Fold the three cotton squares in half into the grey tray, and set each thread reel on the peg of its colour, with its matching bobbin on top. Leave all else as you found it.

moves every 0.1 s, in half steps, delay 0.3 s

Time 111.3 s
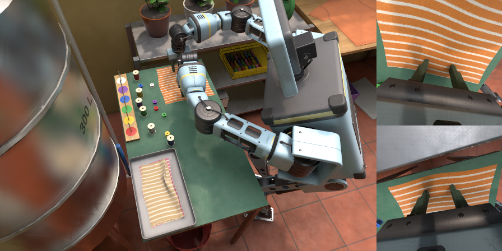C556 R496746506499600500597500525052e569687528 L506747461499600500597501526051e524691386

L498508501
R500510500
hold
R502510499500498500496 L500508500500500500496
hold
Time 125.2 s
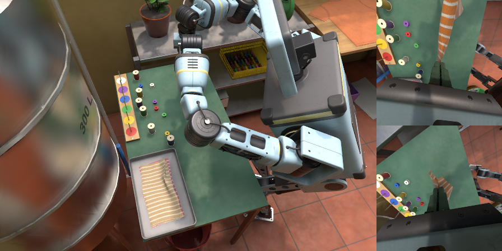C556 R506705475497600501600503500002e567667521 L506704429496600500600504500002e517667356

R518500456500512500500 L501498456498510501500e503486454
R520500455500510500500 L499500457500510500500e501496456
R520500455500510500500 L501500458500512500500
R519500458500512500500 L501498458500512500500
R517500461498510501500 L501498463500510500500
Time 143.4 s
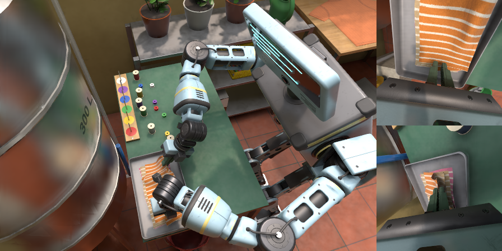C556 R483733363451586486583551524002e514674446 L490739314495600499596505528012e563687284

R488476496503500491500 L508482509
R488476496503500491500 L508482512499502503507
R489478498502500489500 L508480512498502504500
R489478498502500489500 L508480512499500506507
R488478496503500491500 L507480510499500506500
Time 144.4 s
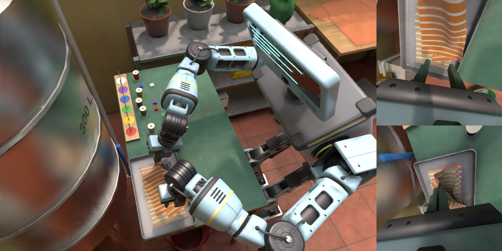C556 R477721361469595491591533526002e515670439 L495728320487599496595514527044e565682281

hold
R500500500
hold
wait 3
R499492498 L502498499e499508498
R501484497 L505496497
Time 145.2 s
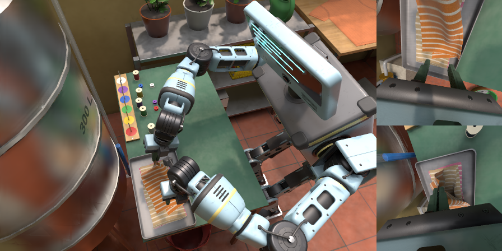C556 R476719361472596492592530526002e516670438 L495727321486599496595515527044e566681280

R504480495499500503500 L508494494499500498500
R503472493 L509488492
R503472493 L513492491501500497500
R502468492 L516490491
R503462491499500503500 L520488491501500497500
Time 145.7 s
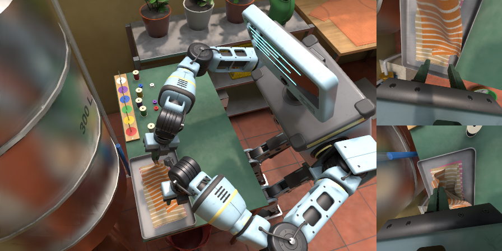C556 R476715360470595491591531526002e516668437 L497725320486599496595514527044e567682279

R503458491 L523488491501500497500
R505458489499500503500 L525488490501500497500
R505458489499500503500 L526488489501500497500
R503456491499500503500 L529488490501500497500
R503456491499500503500 L530490491501500497500
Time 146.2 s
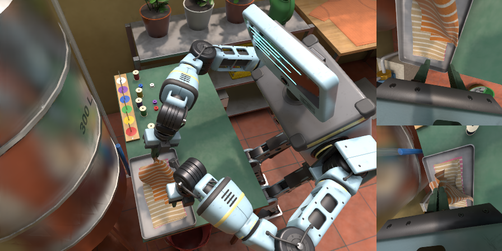C556 R477704357469595491591533526002e519664434 L503722317488599496596512527044e570681276

R506454491499500503500 L532490490501500497500
R509452492499500503500 L536488490502500496500
R512450492499500503500 L542486491
R514448493499500503500 L548486492501500497500e530488477
R517448493499500503500 L550488492499500496500
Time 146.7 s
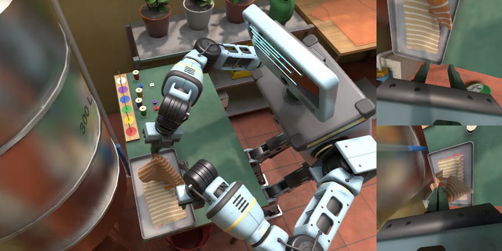C556 R479692355466594490590535526002e522658430 L511719315491600497596509527044e576680271

R519452496499500503500 L550490492
R519458496499500503500 L547490494501500497500
R520466498499500503500 L544492497502500496500
R522478500 L536496500
R522488504 L530498501501500497500
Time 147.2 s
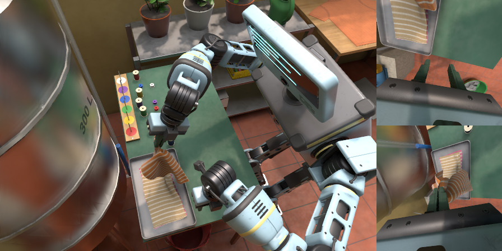C556 R484678353464593490589538526002e526651428 L525716313493600498596507527044e584679265

R525496505 L526500502
R528500505 L523500501501500497500
R531500506 L523500501
R534500508501500497500 L523500501501500497500
R538500510 L521500502
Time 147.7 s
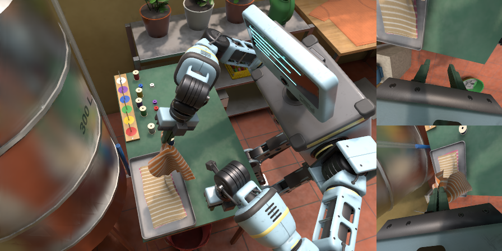C556 R490675354463592489589539526002e527648430 L533715313495600499596505527044e589679262

R540500509501500497500 L519500504501500497500
R544500511e502484518 L518500502501500497500
R545500513501500497500 L517500503
R548500513 L515500504501500497500
R549502515501500497500 L514502503
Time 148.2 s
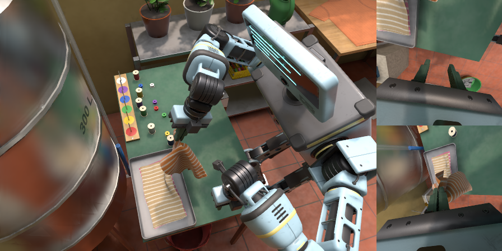C556 R501675356464593490589537526002e527646435 L539715314498600499596503527044e591679261

R546500514 L510500500
R543500514501500497500 L507500500
R540500512 L506500501502500499500
R532500512
R526500509
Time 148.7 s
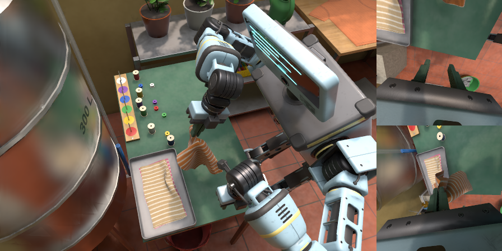C556 R514675360466593490590536526002e527644439 L542715314499600499596501527044e593679260

R522500507 L501500502499500498500
R512500504502500499500
hold
R500500500
hold
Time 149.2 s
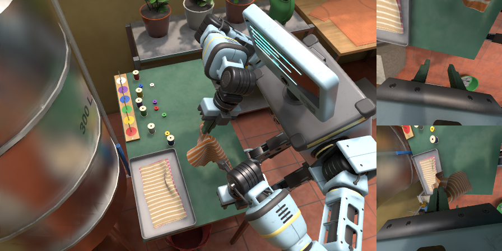C556 R520675362466594490590535526002e528642441 L543715315500600500596500527044e592679260

hold
hold
hold
hold
hold
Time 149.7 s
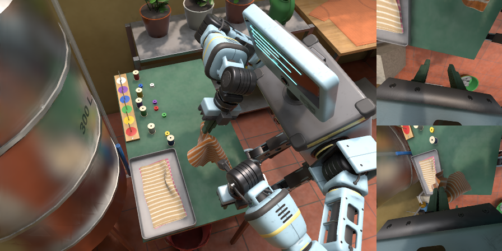C556 R521675362467594491590535526002e528642441 L543715315500600500596500527044e592679260

hold
hold
hold
hold
hold
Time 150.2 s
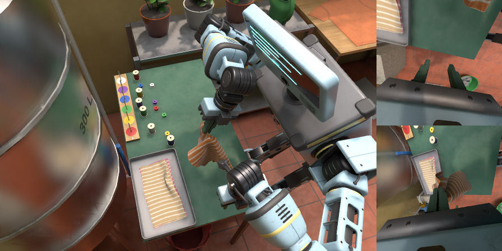C556 R520675362467594490590535526002e528642441 L543715315500600500596500527044e592679260

hold
hold
hold
hold
hold
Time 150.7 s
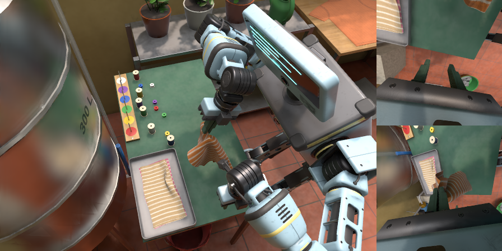C556 R520675362467594490590535526002e528642441 L543715315500600500596500527044e592679260

hold
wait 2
R496506498
R492510498
R489514498
R488518496501500497500
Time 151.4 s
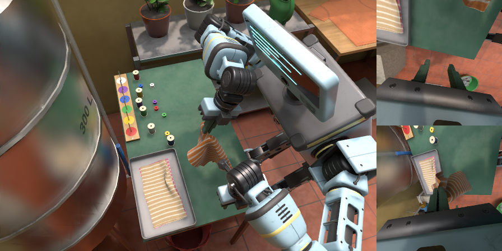C556 R520676362467594490590535526002e527643441 L543715315500600500596500527044e592679260

R486520497
R484520499
R486522500
R485526503499500498500
R489528505501500497500
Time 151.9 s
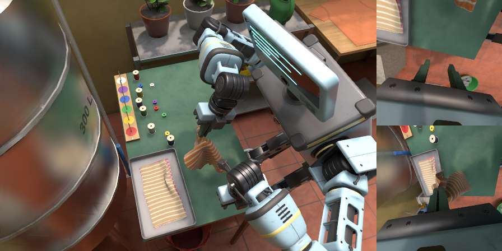C556 R517680362468594491590534526002e525645441 L543715315500600500596500527044e592679260

R491528508
R496528512501500497500
R498528518
R503528525
R505526528501500497500
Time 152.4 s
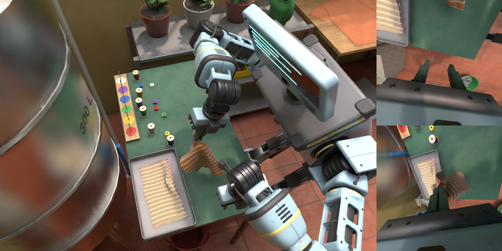C556 R514688363469595491591532526002e523650443 L543715315500600500596500527044e592679260

R506526530
R504526531501500497500
R504526531
R505526528502500496500e495508528
R506526527e496506527
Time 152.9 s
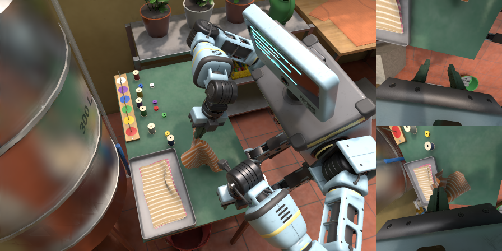C556 R515696371471595491592530526002e520654451 L543715315500600500596500527044e592679260

R506524527501500497500
R508524529502500496500
R508526529502500496500
R506526527502500496500
R506526527
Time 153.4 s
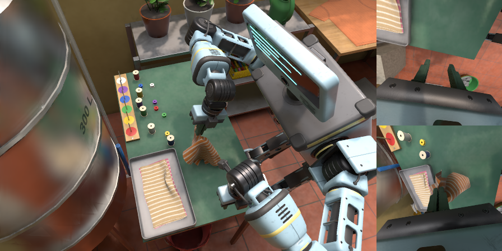C556 R516703379474596492592527527002e518656458 L543715315500600500596500527044e592679260

R508524529501500497500
R509524528499500496500
R509524528501500494500
R508524529
R508524529501500497500
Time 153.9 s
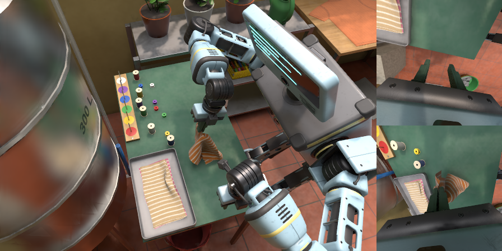C556 R519710387477597493593524527002e517661465 L543715315500600500596500527044e592679260

R509526528502500496500
R509526528502500496500
R506524527502500496500
R506524527
R508526529501500497500
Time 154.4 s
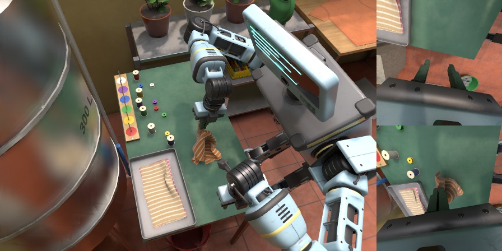C556 R521717394480598494594521527002e517665472 L543715315500600500596500527044e592679260

R508524529499500496500e506508530
R506524527e506508530
R506524527501500497500
R508526529502500496500
R506524530
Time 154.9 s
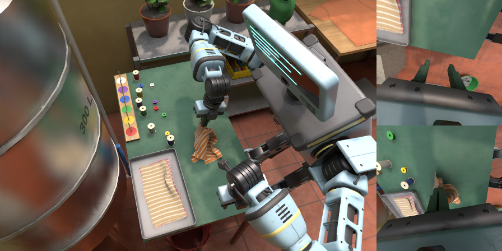C556 R523724402483598494594518527002e518668480 L543715315500600500596500527044e592679260

R508524529501500497500
R506524527501500497500
R506524527502500496500
R505522525
R504520524
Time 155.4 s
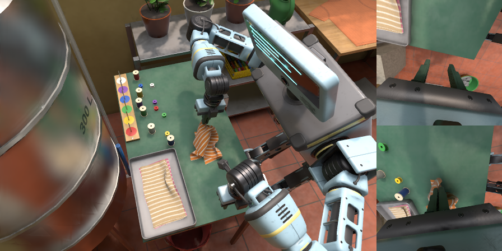C556 R525730410485599495595515528002e519673488 L543715315500600500596500527044e592679260

R505518521501500497500
R505518518
R503514515
R502512513502500499500
R503510512
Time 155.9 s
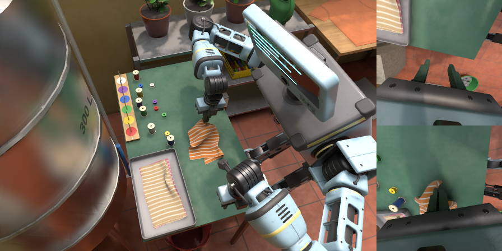C556 R526736416488599496595513528002e521677494 L543715315500600500596500527044e592679260

R502508511
R502504506499500498500
R501502502
hold
hold
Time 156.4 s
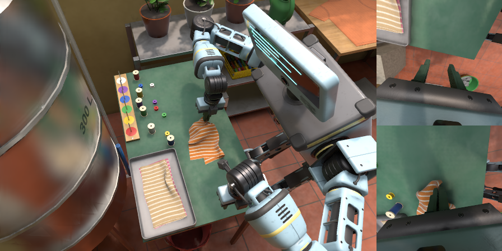C556 R527738419488599496595512528002e522679496 L543715315500600500596500527044e592679260

L495500506500506500500
L489500515500512500500
L481502522500516500500
L476502529500518500500
L472504534500522500500e464494525
L470504538500528500500e461494524
